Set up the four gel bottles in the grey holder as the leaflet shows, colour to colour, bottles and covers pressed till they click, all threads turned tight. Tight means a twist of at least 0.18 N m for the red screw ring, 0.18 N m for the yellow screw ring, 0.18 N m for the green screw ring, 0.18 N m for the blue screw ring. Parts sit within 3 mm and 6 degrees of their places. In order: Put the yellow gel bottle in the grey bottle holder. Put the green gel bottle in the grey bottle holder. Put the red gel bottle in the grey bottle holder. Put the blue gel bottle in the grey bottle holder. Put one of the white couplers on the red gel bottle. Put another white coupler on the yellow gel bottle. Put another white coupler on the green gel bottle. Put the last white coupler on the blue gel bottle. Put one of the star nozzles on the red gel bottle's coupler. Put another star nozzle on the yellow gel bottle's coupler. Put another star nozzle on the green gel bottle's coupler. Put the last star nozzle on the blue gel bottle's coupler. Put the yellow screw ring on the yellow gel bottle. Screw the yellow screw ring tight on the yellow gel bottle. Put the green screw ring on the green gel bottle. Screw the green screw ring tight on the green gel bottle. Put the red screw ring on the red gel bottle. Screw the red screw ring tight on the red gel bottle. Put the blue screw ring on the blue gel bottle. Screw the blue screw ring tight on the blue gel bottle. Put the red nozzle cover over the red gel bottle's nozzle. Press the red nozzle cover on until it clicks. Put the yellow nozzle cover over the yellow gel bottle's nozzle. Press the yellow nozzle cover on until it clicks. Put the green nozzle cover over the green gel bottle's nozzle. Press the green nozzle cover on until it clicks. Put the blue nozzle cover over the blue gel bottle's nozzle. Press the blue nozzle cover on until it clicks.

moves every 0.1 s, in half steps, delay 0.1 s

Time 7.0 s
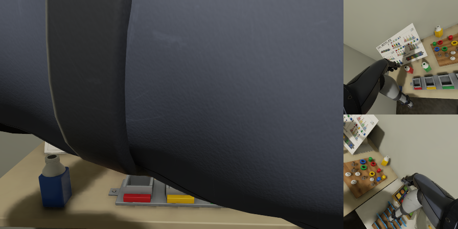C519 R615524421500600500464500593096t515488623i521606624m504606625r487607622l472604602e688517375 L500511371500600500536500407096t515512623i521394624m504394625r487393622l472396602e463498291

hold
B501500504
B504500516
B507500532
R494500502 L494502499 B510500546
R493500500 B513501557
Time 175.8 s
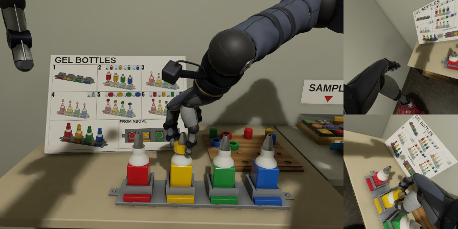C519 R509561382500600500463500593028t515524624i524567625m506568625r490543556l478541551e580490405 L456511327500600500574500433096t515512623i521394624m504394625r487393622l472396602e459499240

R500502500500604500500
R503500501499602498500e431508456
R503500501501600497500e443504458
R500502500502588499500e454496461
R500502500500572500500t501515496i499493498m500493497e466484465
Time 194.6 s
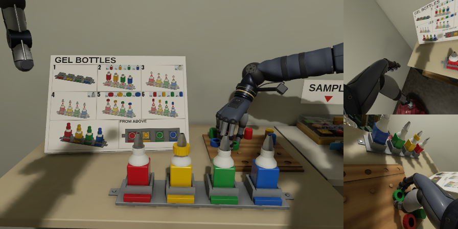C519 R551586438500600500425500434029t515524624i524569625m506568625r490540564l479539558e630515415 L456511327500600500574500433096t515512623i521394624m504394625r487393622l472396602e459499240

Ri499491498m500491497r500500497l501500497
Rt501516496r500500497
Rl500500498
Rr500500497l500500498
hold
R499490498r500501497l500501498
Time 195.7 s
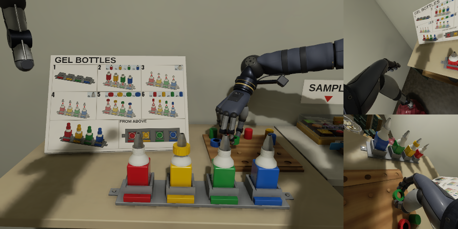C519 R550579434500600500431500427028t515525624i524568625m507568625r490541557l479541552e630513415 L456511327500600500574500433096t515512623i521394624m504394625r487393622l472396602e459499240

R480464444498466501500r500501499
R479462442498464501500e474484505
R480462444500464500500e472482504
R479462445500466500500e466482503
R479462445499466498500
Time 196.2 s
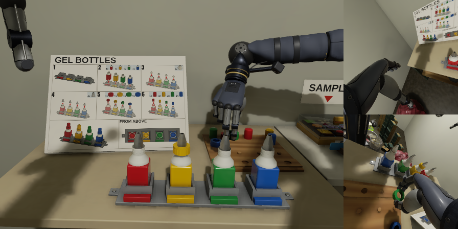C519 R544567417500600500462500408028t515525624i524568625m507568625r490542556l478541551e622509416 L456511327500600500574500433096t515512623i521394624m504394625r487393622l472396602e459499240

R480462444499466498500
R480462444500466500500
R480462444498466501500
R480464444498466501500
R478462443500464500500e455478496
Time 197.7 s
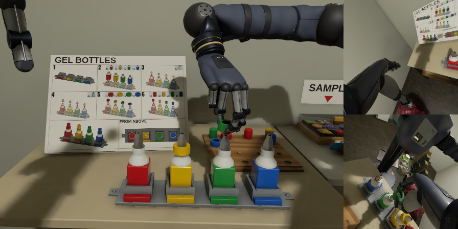C519 R531549381500600500536500407028t515525624i524568625m506568626r490543556l478541551e595501413 L456511327500600500574500433096t515512623i521394624m504394625r487393622l472396602e459499240

R500500500
hold
hold
hold
hold
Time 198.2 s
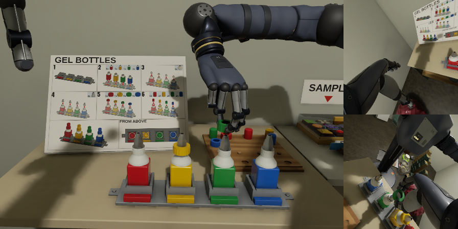C519 R531549381500600499536500407028t515525624i524568625m506568626r490543556l478541551e595501413 L456511327500600500574500433096t515512623i521394624m504394625r487393622l472396602e459499240

R502510499
R503522498
R503530498
R500532500
R500530500
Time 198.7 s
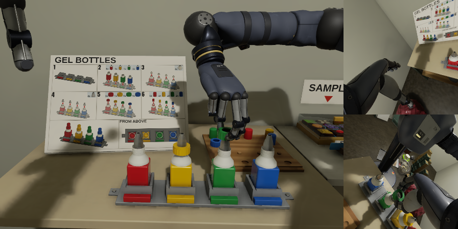C519 R531554381500600499536500407028t515525624i524568625m506568626r490543556l478541551e595504414 L456511327500600500574500433096t515512623i521394624m504394625r487393622l472396602e459499240

R500528500502498499500
R500522500
R500516500500500500500
R502508499
hold
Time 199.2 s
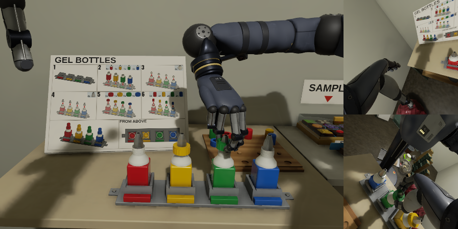C519 R531560381500600500537500407028t515525624i524568625m506568626r490543556l478541551e595506414 L456511327500600500574500433096t515512623i521394624m504394625r487393622l472396602e459499240

R500502500
hold
R502500499500504500500
R500500500500526500500e525494505
R500500500500552500500
R502500499500578500500
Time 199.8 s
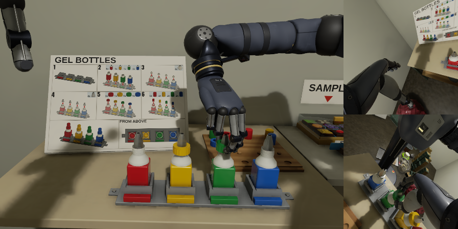C519 R531560381500600500524500403028t514525624i524567625m506568626r490543556l478541551e600506415 L456511327500600500574500433096t515512623i521394624m504394625r487393622l472396602e459499240

R502500499501596502500e590492511
R499500498500604500500 Le501496497
R499500498500604500500
R500500500501600502500
R500500500501592502500e559468493
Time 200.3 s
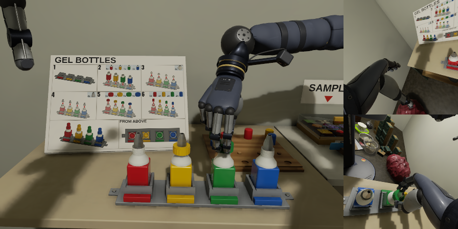C519 R531560381500600500438501421028t514525624i524567625m506568626r490543556l478541551e622502416 L456511327500600500574500433096t515512623i521394624m504394625r487393622l472396602e459499240

R499500498498582501500
R498500501498574501500
R498500501500572500500
R498500501499572498500e497498499
R499500503499572498500e488514503
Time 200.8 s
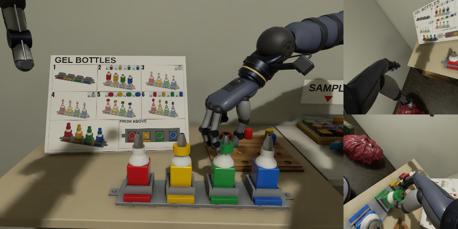C519 R531560380500600500401500483028t514525624i524567625m506568626r490543556l478541551e627497415 L456511327500600500574500433096t515512623i521394624m504394625r487393622l472396602e459499240

R499500503500578500500
R499500503502586499500
R501500502502596499500
R501500502500602500500
R503500501500606500500e385480488
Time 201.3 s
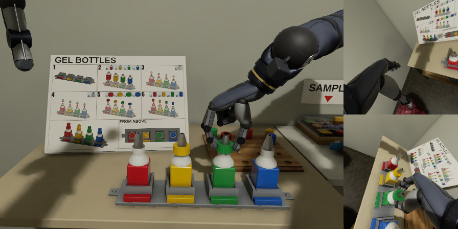C519 R531560381500600500419500559028t514525624i524568625m506568626r490543556l478541551e611497416 L456511327500600500574500433096t515512623i521394624m504394625r487393622l472396602e459499240

R502500499500608500500e378474476
R502502499502606499500e389474471
R500502500501600497500e404458462
R500502500501586497500e425440458
R500500500499566498500e448442460
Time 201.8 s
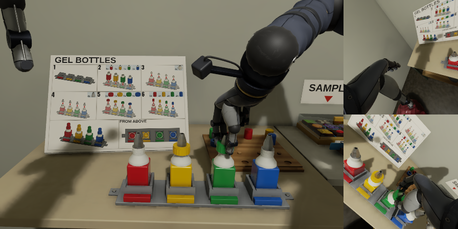C519 R531560381500600500502500600028t514525624i524568625m506568626r490543556l478541551e584487407 L456511327500600500574500433096t515512623i521394624m504394625r487393622l472396602e459499240

R503500501500536500500
hold
hold
hold
Rt501512497i498494498m501494497
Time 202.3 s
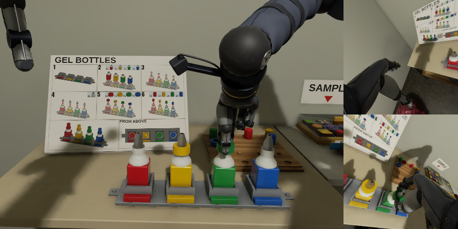C519 R531560381500600500524500597028t514525624i524568625m506568626r490543556l478541551e581483404 L456511327500600500574500433096t515512623i521394624m504394625r487393622l472396602e459499240

Rt500503499i500498499m500498499
R500500500t500499500i500501500m500501500
R500500500500494500500t500498500i500502500m499502500
R500500500500476500500t500497500i500504500m500503500
R500500500500454500500t500496500i500505500m500505500e530488509
R500498500500428500500t500495500i500506500m500506500r500498504l501498503
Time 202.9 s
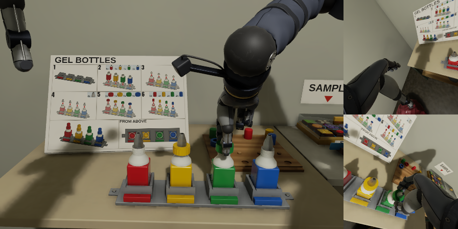C519 R531560381500600500506500600036t514521624i524572625m506572625r490543556l478541551e584482405 L456511327500600500574500433096t515512623i521394624m504394625r487393622l472396602e459499239

R502498499500410500500t501497500m500504500r500499504l500498505
R503500501500404500500r500498507l500499504e589500528
R501500502498402501500m501500500l500499505
R500498500498400501500r500499505e612514523
R502500499500400500500r500500502l501500503
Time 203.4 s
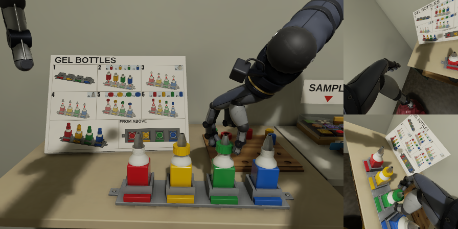C519 R531560381501600500426501567043t515518624i524576625m506576626r490540564l478539558e609483412 L456511327500600500574500433096t515512623i521394624m504394625r487393622l472396602e459499239

R500500500500404500500r500500502e593516507
R501500502498410501500e570502498
R501498502498422501500l500500501
R498498501498434501500e523488495
R498500501498442501500
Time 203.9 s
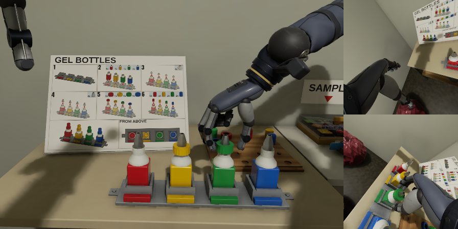C519 R531560380501600500400501495043t515518624i524576625m507576625r490540566l479539560e624484412 L456511327500600500574500433096t515512623i521394624m504394625r487393622l472396602e459499239

R497498502499444503500e513532509
R498498501501440502500e508562516
R504500502500438500500
R503500501500434500500
R500500500500424500500
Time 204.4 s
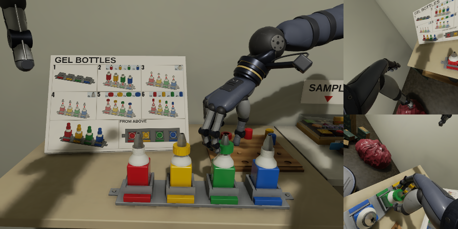C519 R531560381500600500419500442043t515518624i524576625m507576625r490540566l479539560e624494415 L456511327500600500574500433096t515512623i521394624m504394625r487393622l472396602e459499240

R499502498500414500500
R499502498500406500500e432524505
R500500500500400500500
R500498500500400500500e413506494
R500500500500400500500
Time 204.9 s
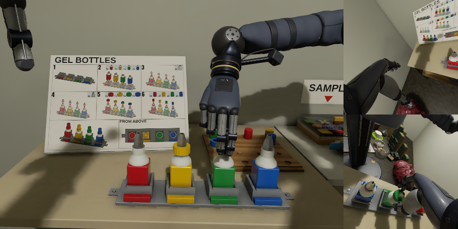C519 R531560381500600500493500400043t515518624i524576625m507576625r490540566l479539560e606501416 L456511327500600500574500433096t515512623i521394624m504394625r487393622l472396602e459499239

R498500501500400500500e411504483
R500502500500402500500
R500500500502416499500e431494478
R500500500502434499500
R500498500502460499500
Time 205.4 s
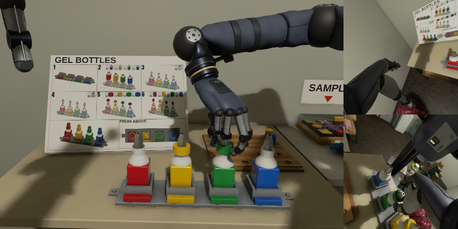C519 R531560381500600499568499426043t515518624i524576625m507576625r490540566l479539560e586501411 L456511327500600500574500433096t515512623i521394624m504394625r487393622l472396602e459499240

R501500502
R501502502501498502500
hold
R500500500500500500500t500502500i500498500m500497500
Rt500505500i500496500m500495500
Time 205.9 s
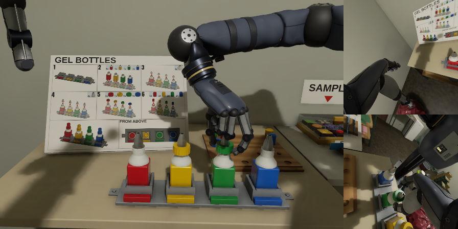C519 R531560381500600500573500431042t515518624i524576625m507575625r490540566l479539560e585501410 L456511327500600500574500433096t515512623i521394624m504394625r487393622l472396602e459499240

Ri500496500m500495500
Rt500504500i500496500m500495500
R502500499500498500500t500504500i500496500m500495500
Rt500504500i500496500m500494500
Rt500499500i500496500m500500499
